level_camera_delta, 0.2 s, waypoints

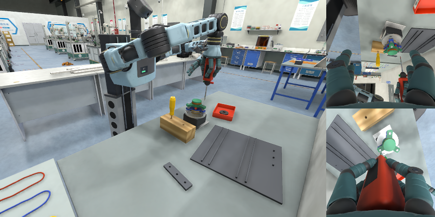R 229 167 733, 0 100 1, -25 -1 97, 16, tips 19 -15 129, 19 17 130, -19 19 131, -19 -17 130. L 233 221 952, -34 76 -55, 85 0 -52, 112, tips 19 66 131, 19 -66 131, -19 -66 131, -19 67 131. Base. Camera 476, 1 44 90, 100 -2 0

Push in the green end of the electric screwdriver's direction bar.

R499499499500500500485t498526485i501458471m501457470r501542470 L499500497500500500500t500500499i500500500m500500500r500500501 B500500500
